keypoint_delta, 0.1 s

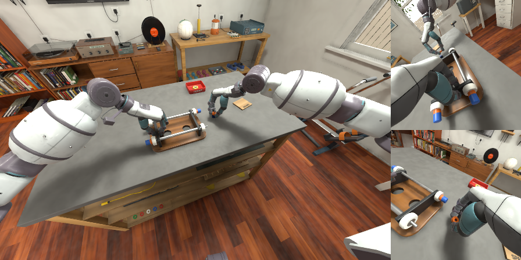R 102 461 517, -21 96 -16, -55 2 83, 12, tips 21 39 153, 34 72 155, 9 71 154. L -174 458 379, 0 100 0, -93 0 -35, 7, tips 22 -43 153, 30 -70 154, 5 -72 154. Camera 519, 0 76 65, 100 0 0

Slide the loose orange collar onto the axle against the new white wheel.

R515504500463488489478488470t501509498i499494498m500497498 L500500500507500502494500497t503484495i500512496m500503499
